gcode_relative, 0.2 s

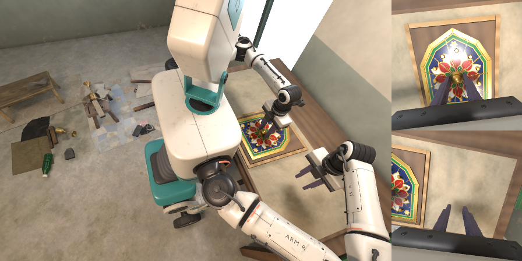R 412 -265 110, 0 0 -100, 4 -100 0, 36. L 410 4 56, 0 0 -100, 7 -100 0, 39. Base. Camera -64 -324 795, 18 49 -85, 96 -29 3

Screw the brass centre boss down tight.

T2 G91 G1 X0.0 Y0.0 Z0.0 A-0.1 B0.0 C24.5 S39.3
